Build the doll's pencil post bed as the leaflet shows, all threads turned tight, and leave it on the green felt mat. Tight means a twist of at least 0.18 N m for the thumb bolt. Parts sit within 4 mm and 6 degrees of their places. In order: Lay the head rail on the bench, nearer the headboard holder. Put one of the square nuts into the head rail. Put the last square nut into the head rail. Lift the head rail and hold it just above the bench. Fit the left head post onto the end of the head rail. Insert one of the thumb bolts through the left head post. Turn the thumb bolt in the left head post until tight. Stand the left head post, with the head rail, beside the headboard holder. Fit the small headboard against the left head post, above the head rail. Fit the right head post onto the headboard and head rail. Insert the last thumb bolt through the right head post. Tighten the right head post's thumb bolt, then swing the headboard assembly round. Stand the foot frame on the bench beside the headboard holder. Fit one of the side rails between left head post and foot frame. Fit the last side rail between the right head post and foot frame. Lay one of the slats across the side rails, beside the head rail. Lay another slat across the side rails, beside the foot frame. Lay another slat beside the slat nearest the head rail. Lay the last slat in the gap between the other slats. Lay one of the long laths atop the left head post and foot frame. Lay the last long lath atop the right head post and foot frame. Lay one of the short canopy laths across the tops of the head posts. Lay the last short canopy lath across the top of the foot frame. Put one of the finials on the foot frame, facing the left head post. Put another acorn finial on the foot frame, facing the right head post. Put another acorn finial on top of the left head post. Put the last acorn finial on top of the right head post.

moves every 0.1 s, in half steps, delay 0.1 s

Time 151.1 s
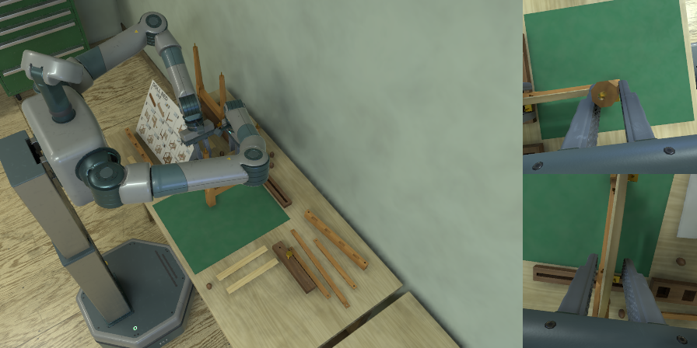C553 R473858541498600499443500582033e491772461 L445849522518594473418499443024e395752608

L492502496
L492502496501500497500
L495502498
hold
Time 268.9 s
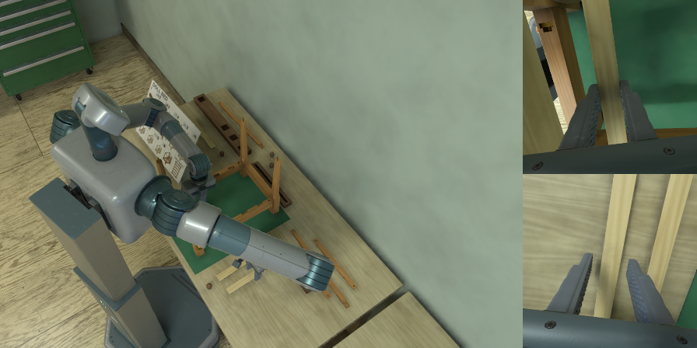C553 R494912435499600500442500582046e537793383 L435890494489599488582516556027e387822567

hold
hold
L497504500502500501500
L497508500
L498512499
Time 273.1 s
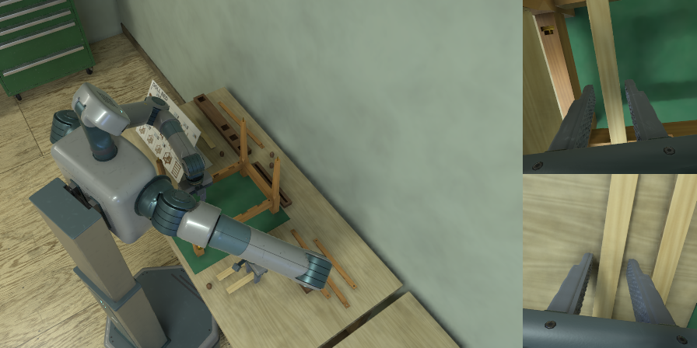C553 R494920435500600500442500582032e536798386 L435885495496600497582505557040e390820567

hold
hold
hold
R498486499 L492492516
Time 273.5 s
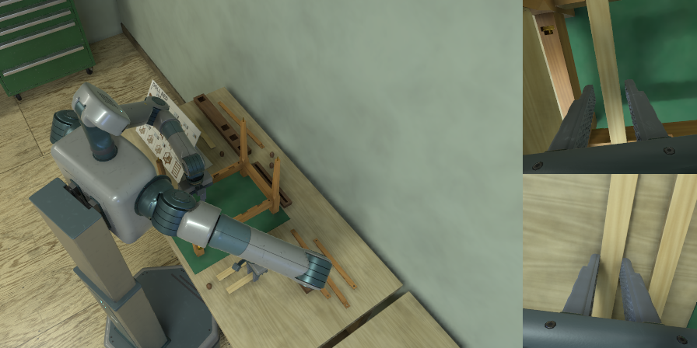C553 R494920435499600500442500582027e536798387 L435885495496600497582505557040e390820567

R497470500501502498500 L486486533
R494440513501504498500 L476476558501500498500
R488416527501510498500 L468468577
R483402553501516498500e514468514 L460460596
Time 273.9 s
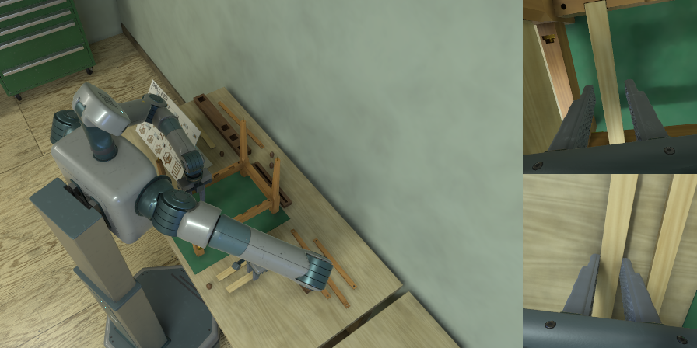C553 R494916435500600501443499582027e537796385 L434884500496600497582505557040e387818570

R478398575503524500500e516476537 L453454611
R472402594504530501500e517486558 L450450622
R468410603506532499500e517496574 L445450623
R466420611506534499500e515504592 L444450622501500498500
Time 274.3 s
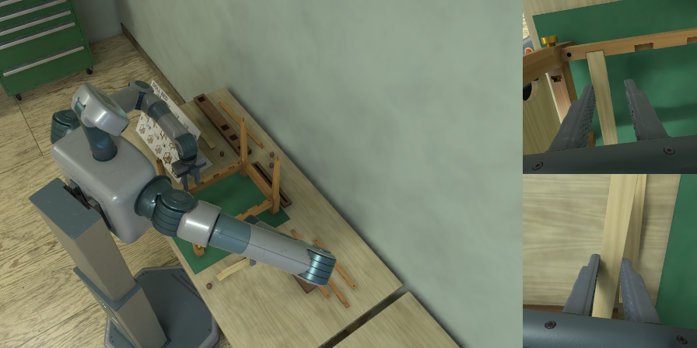C553 R491901446500600502453498588027e539792389 L427877517497600498582504557040e372809581

R462432619506536499500e511512610 L441450622
R461446626507538501500e503520619 L437450621
R458458631507538501500e497524630 L435450620
R456470632508538499500 L434452619
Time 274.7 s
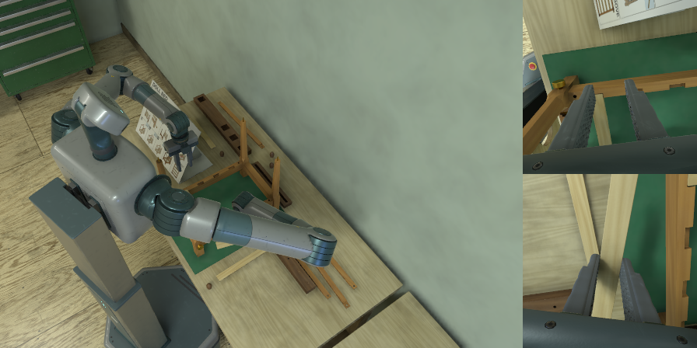C553 R485889465501600505472496596027e541793405 L418869537497600498582503557040e352797589

R457478635508538499500 L432454618
R455482634508538499500 L428454617501500498500
R455486634506536499500 L423454613
R455486634506534499500 L420454613
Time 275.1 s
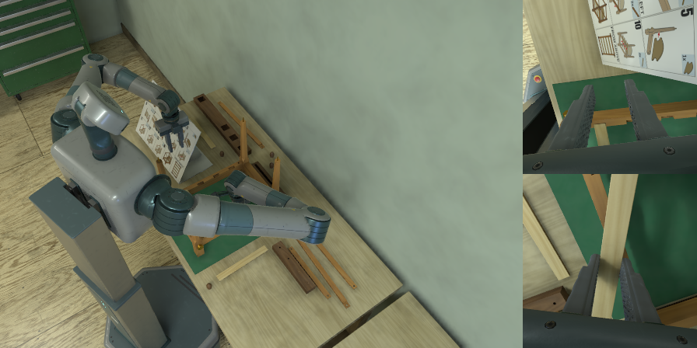C553 R479885487503600508493492599027e538798426 L407861556498600498582503556040e332787591

R455488634506534499500 L420456610
R455488634508534499500e451518620 L417458608503500500500
R453488633508532499500 L417458608
R456488632508530499500 L413460607
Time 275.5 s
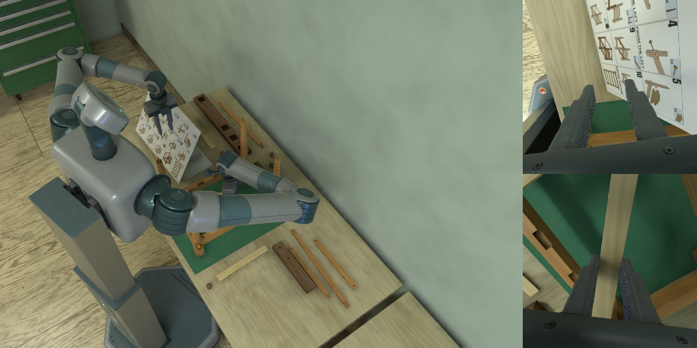C553 R471883509505599510513490599027e531803447 L395854575499600498583502556040e312779588

R457490625507528501500 L411462605501500498500
R462490609506526499500 L412462604
R469492588506522499500 L413464600e434470470
R477494566506516499500 L423468587503500500500e451474475
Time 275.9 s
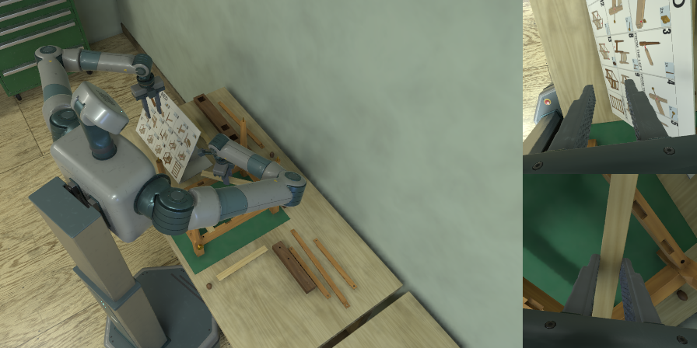C553 R464882530507599512529486595027e522805464 L380848593499600499583501556040e297773583

R485494550504512501500 L433472572
R492496529 L450480552
L462484536503500500500
L478490521
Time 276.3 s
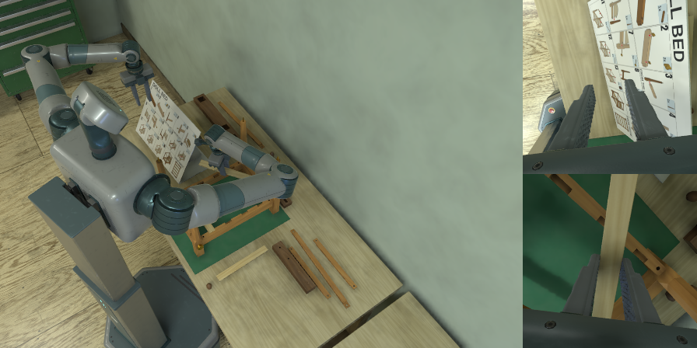C553 R461881540508599513536485592027e517806471 L369844606500600499583500556040e288769579

hold
R500498497
hold
hold
hold
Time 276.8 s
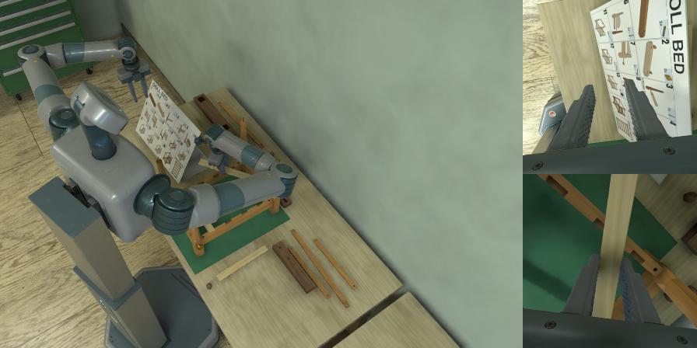C553 R461881540508599514537484592027e516806472 L366843609500600500583500556040e287769578

L501498496
R502498494 L504498495
L505498494
hold
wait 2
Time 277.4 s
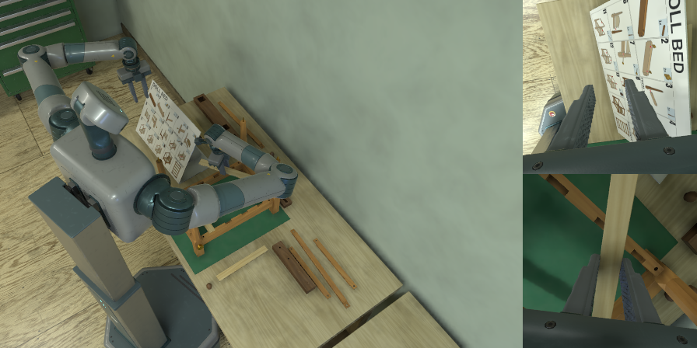C553 R461881540508599514537484592027e517806471 L366843608500600500583500556040e287769578

hold
L500496497 B500502497
B502507489
B504516475
B506525461
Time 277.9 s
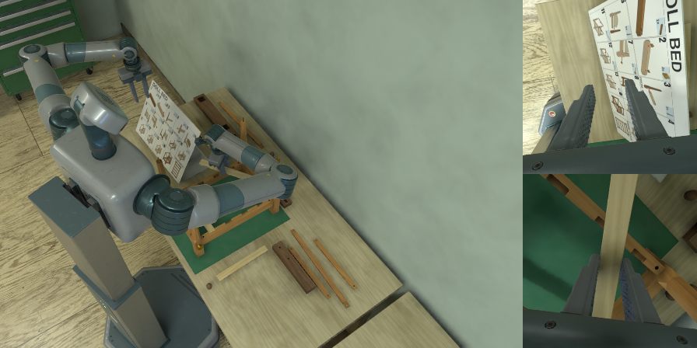C553 R462881540508599514538484591027e516806471 L368843609500600500583500555040e288769580

B508534448
B510540439
B512544431
B513547426
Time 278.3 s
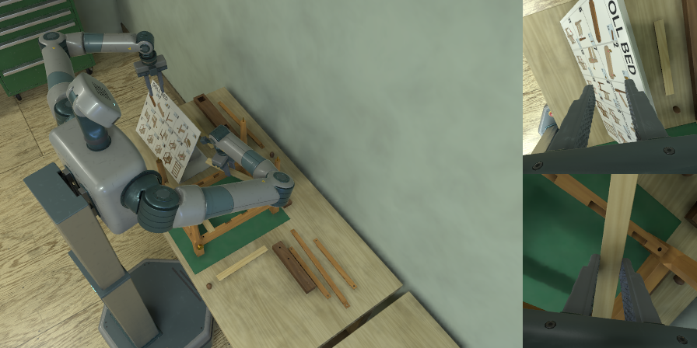C553 R468881538510599512550484585027e512806462 L385843620500600500590500543040e302769602

B513548423
B513548424
R500498496 B512545428
B511541435
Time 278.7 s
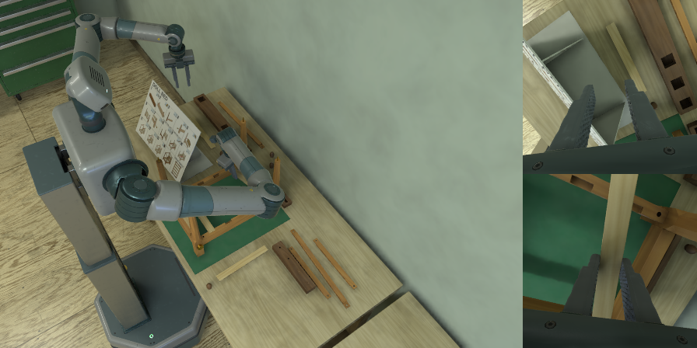C553 R477881534512599510568485572027e503806450 L414843632500600500598500522040e329769633

B509536443
B507529454
B505521467
B503511482
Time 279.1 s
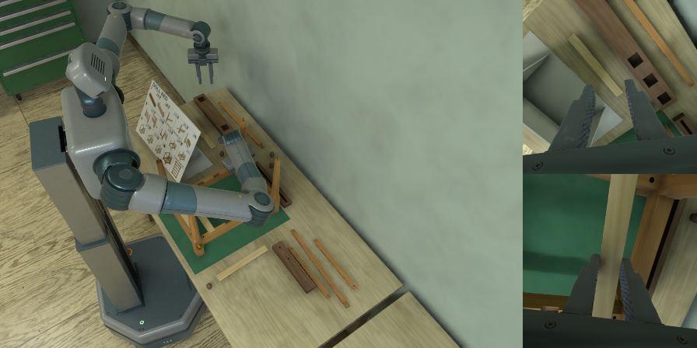C553 R483881529514599508579485559027e494806442 L438843637500600500600500505040e354769652

hold
hold
hold
hold
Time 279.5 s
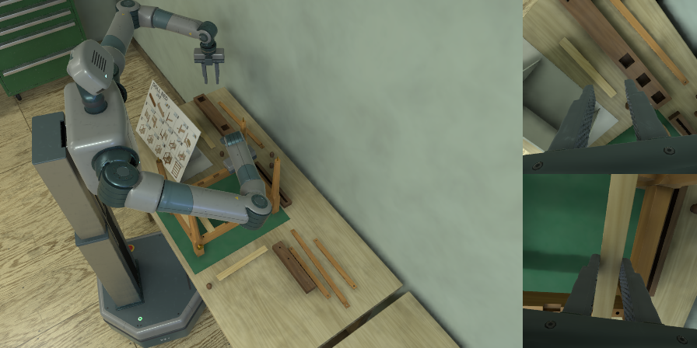C553 R484881528514599507581484557027e493806440 L442843637500600500600500502040e359769655

hold
R500506504
R500514504500502500500
R500532502
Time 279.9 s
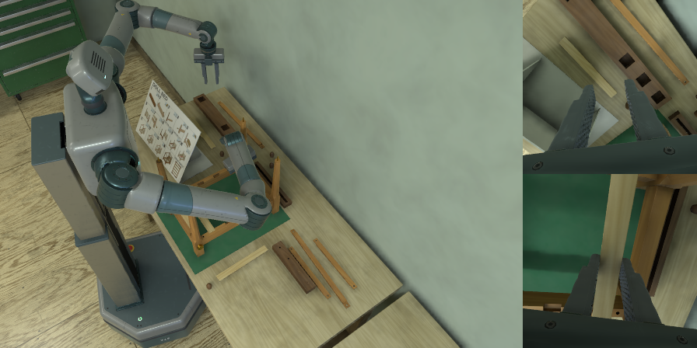C553 R484881528514599507581485557027e493806441 L442843638500600500600500502040e359769655

R500544500
R498544498 L498496496
R498534498
R498520498
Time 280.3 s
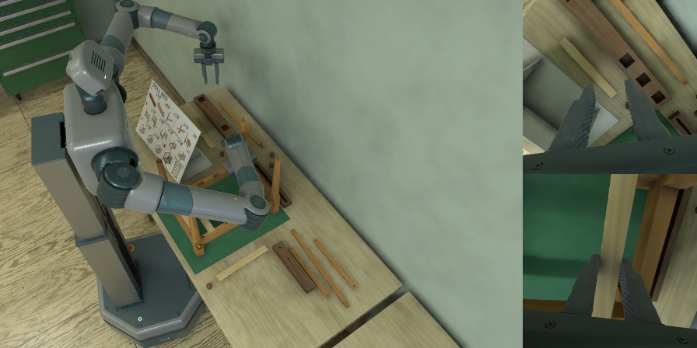C553 R484888529514599507581485556027e491809441 L442843637500600500600500502040e359769655

hold
hold
hold
hold
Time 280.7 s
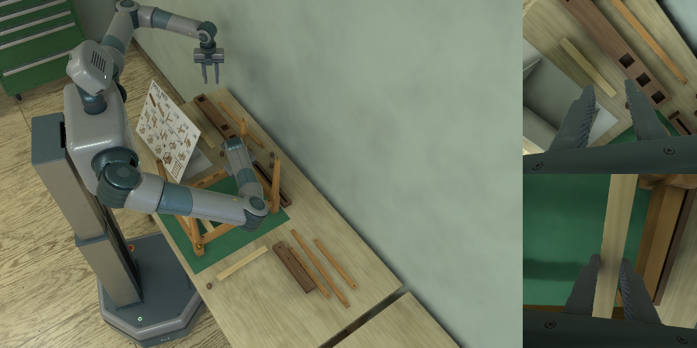C553 R484890529514599507581485556027e490811441 L442843637500600500600500502040e359769655

hold
R498500498
R500504498
R500508498
R500510496500500498500
R498506498
